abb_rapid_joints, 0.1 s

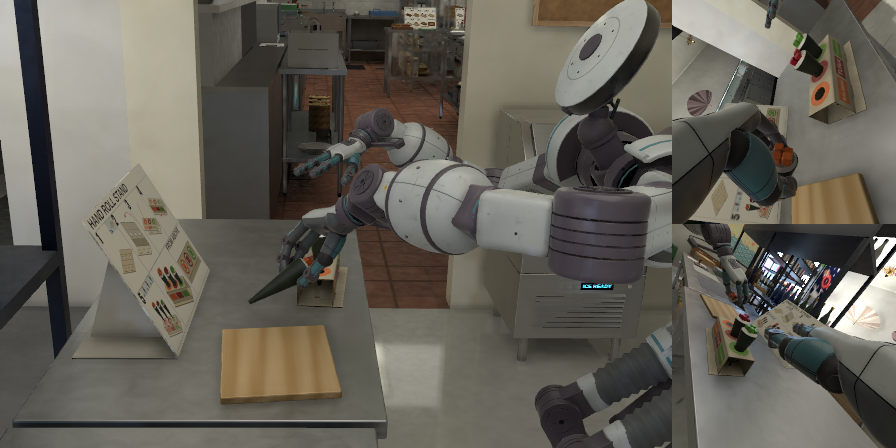R joints 62 58 -6 110 95 -64 -26, 722 -327 138, 27 32 -91, 58 70 42, 59, tips 89 108 107, 47 180 116, 8 194 121. L joints 145 59 -110 120 60 -39 9, 770 174 124, 49 14 -86, -49 86 -14, 34, tips 22 -31 153, 30 -86 154, 6 -84 155. Torso joints 283. Base. Camera 673 1485 660, 2 -95 -31, -100 -3 2
T_ROB_R: MoveAbsJ [62.4,58.5,-5.7,110.4,94.9,-64.0,-25.8], vmax, fine, tool0;
T_ROB_R: g_MoveTo 58.6;
T_ROB_R: Set_thumb [88.7,108.0,106.8];
T_ROB_R: Set_index [47.1,180.0,115.7];
T_ROB_R: Set_middle [8.2,194.0,120.7];
T_ROB_L: MoveAbsJ [144.9,59.4,-110.0,119.9,60.3,-38.7,9.1], vmax, fine, tool0;
T_ROB_L: g_MoveTo 33.7;
T_ROB_L: Set_thumb [21.9,-30.7,152.7];
T_ROB_L: Set_index [30.1,-85.5,154.2];
T_ROB_L: Set_middle [5.9,-84.2,154.7];
Set_torso [283.1];
Set_base [0.0,0.0,0.0];

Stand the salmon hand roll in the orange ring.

T_ROB_R: g_MoveTo 58.3;
T_ROB_R: Set_thumb [88.7,107.6,106.5];
T_ROB_R: Set_index [47.2,180.8,114.9];
T_ROB_R: Set_middle [8.2,194.1,120.7];
T_ROB_L: MoveAbsJ [143.9,58.7,-107.2,119.6,61.4,-40.5,18.6], vmax, fine, tool0;
T_ROB_L: g_MoveTo 18.7;
T_ROB_L: Set_thumb [20.9,-38.7,151.7];
T_ROB_L: Set_index [29.1,-82.5,154.2];
T_ROB_L: Set_middle [5.6,-79.6,153.2];
Set_base [-0.1,0.0,0.0];
